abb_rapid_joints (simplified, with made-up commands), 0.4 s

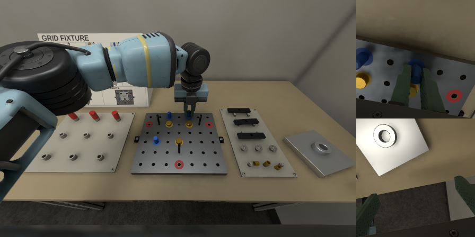R joints 69 116 -31 116 113 -90 12, 322 -522 136, -1 1 -100, 0 -100 -1, 110. L joints 132 0 -101 67 105 -84 65, 555 -45 42, -1 -1 -100, -1 -100 1, 15. Torso joints 341. Base. Head 0 48. Camera 215 0 384, 67 0 -74, 0 -100 0
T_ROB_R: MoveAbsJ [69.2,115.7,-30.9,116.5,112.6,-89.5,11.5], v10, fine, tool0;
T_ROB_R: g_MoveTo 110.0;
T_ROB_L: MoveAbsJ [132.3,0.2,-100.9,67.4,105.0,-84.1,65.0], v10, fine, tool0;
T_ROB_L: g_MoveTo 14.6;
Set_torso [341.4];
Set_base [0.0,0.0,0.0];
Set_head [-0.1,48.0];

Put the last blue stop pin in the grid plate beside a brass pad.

T_ROB_R: MoveAbsJ [69.1,115.7,-30.8,116.4,112.6,-89.5,11.5], v10, fine, tool0;
T_ROB_L: MoveAbsJ [131.3,0.2,-101.3,67.6,104.2,-83.3,65.2], v30, fine, tool0;
T_ROB_L: g_MoveTo 7.6;
Set_base [0.0,-0.1,0.0];
Set_head [-0.3,48.0];
